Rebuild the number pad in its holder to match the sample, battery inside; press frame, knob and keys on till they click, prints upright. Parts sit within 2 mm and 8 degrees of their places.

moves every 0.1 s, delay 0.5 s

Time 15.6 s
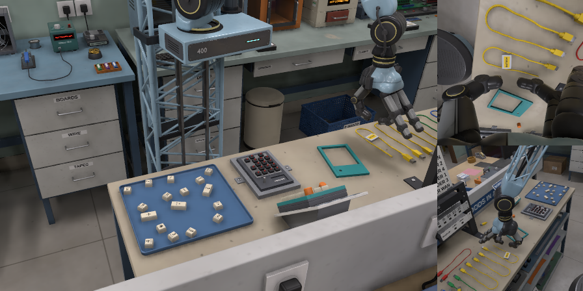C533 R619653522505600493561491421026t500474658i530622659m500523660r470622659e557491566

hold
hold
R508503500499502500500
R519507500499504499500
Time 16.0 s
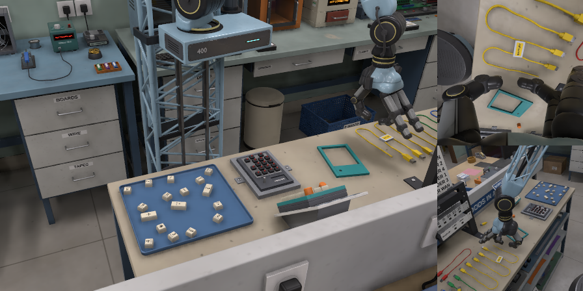C533 R619653522506600493561491421027t500474658i530622659m500524660r470622659e557491565

R535513500499507499500
R543516500499509499500
R539514501498508499500
R527510501498506499500
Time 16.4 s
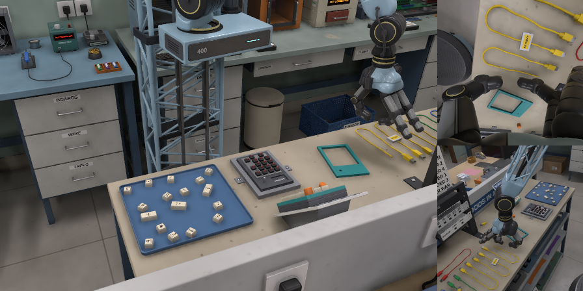C533 R619653522506600492561491421027t500474658i530622659m500524660r470622659e557491565

R513505500
hold
hold
hold
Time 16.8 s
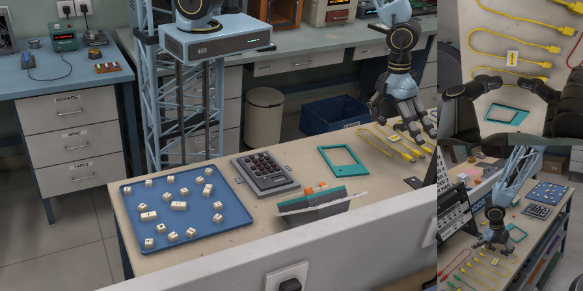C533 R635659522506599490551489415027t500474658i530622659m500524660r470622659e569500568

hold
hold
hold
R500497502500499500500
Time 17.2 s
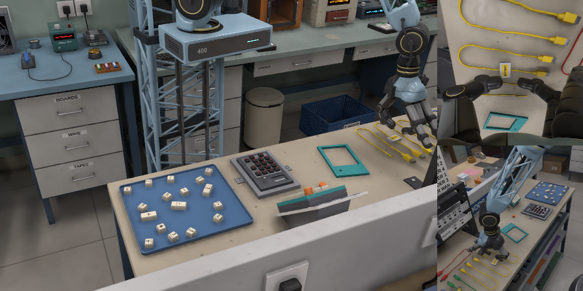C533 R639661522506599489548488413027t500474658i530622659m500524660r470622659e572502570

R501495504
R501498506500498500500
R501502506
hold
R500501501
hold
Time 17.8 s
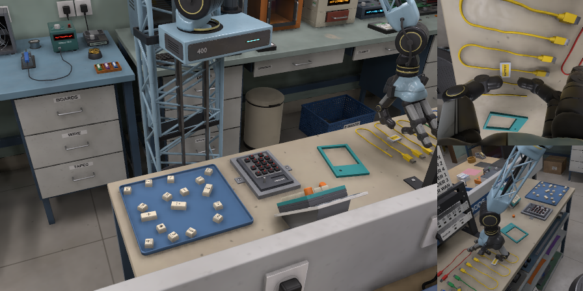C533 R638660522506599489549487414027t500474658i530622659m500524660r470622659e572502570

hold
hold
hold
hold
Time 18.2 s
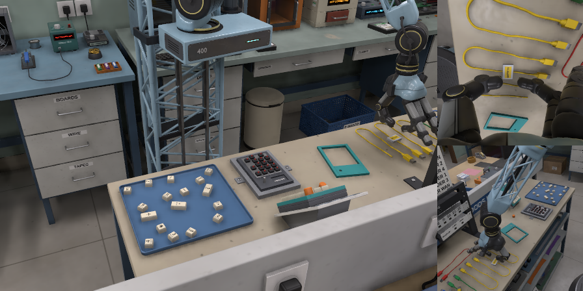C533 R639660524506599489551487415027t500474658i530622659m500524660r470622659e572502571

R500503500
R500506500
R500509500
R500511500
R500513500
R500513500
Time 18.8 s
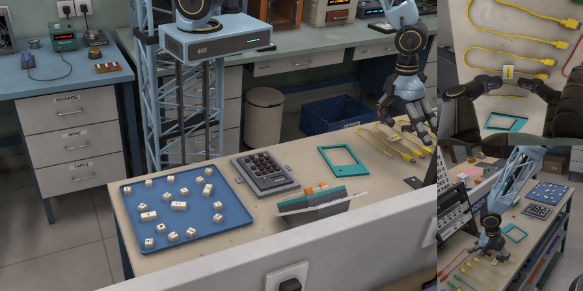C533 R639660524506599489551487415027t500474658i530622659m500524660r470622659e572502571

R500510500
R500507500
R500505500
R499503500
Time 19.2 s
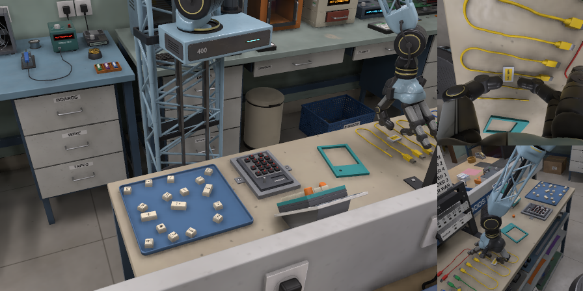C533 R639664524506599489551487415027t500474658i530622659m500524660r470622659e573504570

R499501500
hold
R500501500t500502500i500503498m500498500r500503498
Rt500505500m500495500
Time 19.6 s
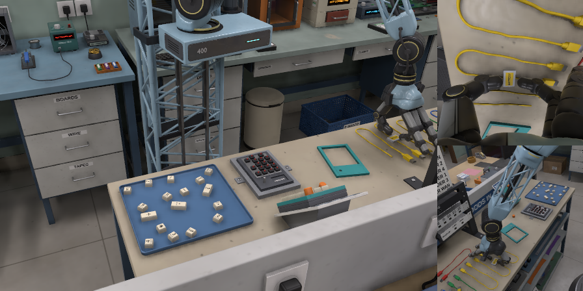C533 R639668524506599489551487415027t500474658i530622659m500524660r470622659e575507569

hold
Rm500495500
Rt500503500m500495500
Rt500499500i500500501m500498499r500500501
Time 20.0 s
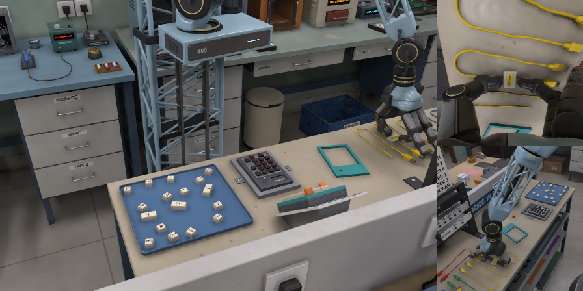C533 R639669524506599489551487415027t500474658i530622659m500524660r470622659e576507569

Ri500496504r500496504
Rt500499499i500494505r500494505
Rt500501499i500496504m500497499r500496504
hold
Ri500497502r500497502
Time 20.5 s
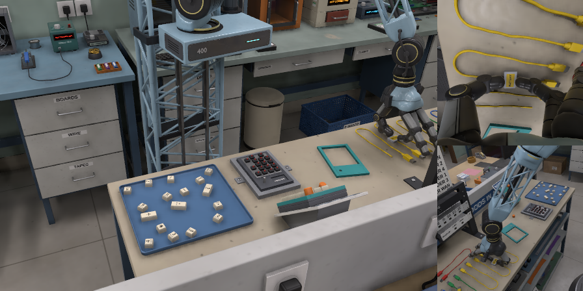C533 R639669524506599489551487415019t500478658i530624657m500520661r470624657e576507569

R500498500i500498502m500498499r500498502
R498491499501499500500i500498502r500498502
R495483497500496500500i500498502r500498502
R483477490500486500500i500501499r500501499
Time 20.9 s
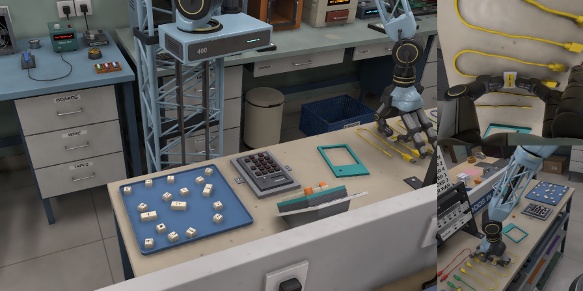C533 R639669524506599489551487415019t500477657i530620661m500519660r470620661e576507569

R472476484500475500500
R465479478500470500500
R465484479501470500500
R467489481501471500500
